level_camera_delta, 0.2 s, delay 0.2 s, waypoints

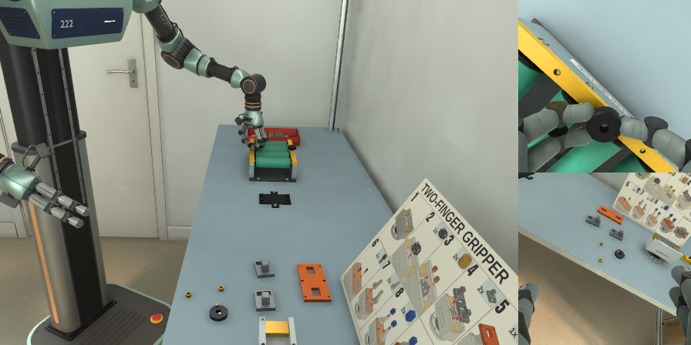R -334 403 688, 83 56 7, 35 -41 -84, 126, tips 0 -75 146, 12 74 147, -12 74 147. L -9 530 1422, 0 100 0, -69 0 72, 21, tips 0 21 129, 12 -17 130, -12 -17 130. Base. Camera 1406, 1 41 91, 100 -3 0

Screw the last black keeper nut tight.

R500500500 L500500499500605500485t500492497i500506498m500506498 B500500500
